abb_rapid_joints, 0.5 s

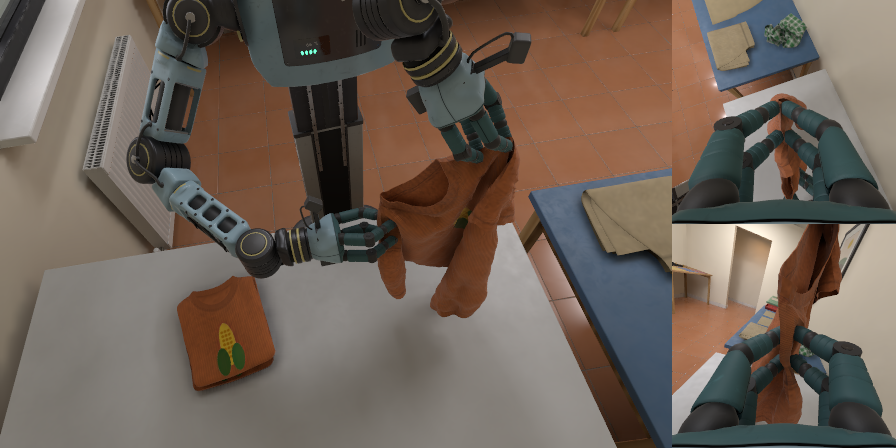R joints 30 37 -45 94 137 -50 -19, 474 3 1171, 6 100 4, 94 -6 33, 0, tips 19 -1 131, 19 15 130, -19 13 131, -19 -3 131. L joints 137 12 -116 87 105 -103 -146, 496 127 1357, 28 53 -80, 90 -44 3, 0, tips 19 4 132, 19 -11 132, -19 -7 132, -19 7 132. Torso joints 875. Base. Camera 810 -125 1753, -53 7 -84, 23 97 -6
T_ROB_R: MoveAbsJ [30.3,36.7,-45.0,93.7,137.2,-49.6,-18.7], vmax, fine, tool0;
T_ROB_R: g_MoveTo 0.0;
T_ROB_R: Set_thumb [18.8,-0.8,130.9];
T_ROB_R: Set_index [18.6,14.9,130.3];
T_ROB_R: Set_middle [-18.6,12.5,130.9];
T_ROB_R: Set_ring [-18.6,-3.1,131.2];
T_ROB_L: MoveAbsJ [136.6,11.8,-115.9,87.2,105.2,-102.9,-145.5], vmax, fine, tool0;
T_ROB_L: g_MoveTo 0.0;
T_ROB_L: Set_thumb [19.0,3.7,131.9];
T_ROB_L: Set_index [18.6,-11.3,132.0];
T_ROB_L: Set_middle [-18.6,-6.9,131.6];
T_ROB_L: Set_ring [-18.6,6.7,132.1];
Set_torso [874.6];
Set_base [0.0,0.0,0.0];

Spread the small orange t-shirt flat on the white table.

T_ROB_R: MoveAbsJ [40.6,50.2,-49.8,105.9,126.8,-46.9,1.6], vmax, fine, tool0;
T_ROB_R: Set_thumb [18.6,25.3,111.9];
T_ROB_R: Set_index [18.6,-24.0,103.8];
T_ROB_R: Set_middle [-18.6,-27.0,103.0];
T_ROB_R: Set_ring [-18.6,33.3,99.5];
T_ROB_L: MoveAbsJ [136.3,19.7,-112.9,91.9,109.2,-99.5,-138.6], vmax, fine, tool0;
T_ROB_L: Set_thumb [18.6,-25.6,111.4];
T_ROB_L: Set_index [18.6,30.1,101.3];
T_ROB_L: Set_middle [-18.6,32.7,99.5];
T_ROB_L: Set_ring [-18.6,-33.3,99.7];
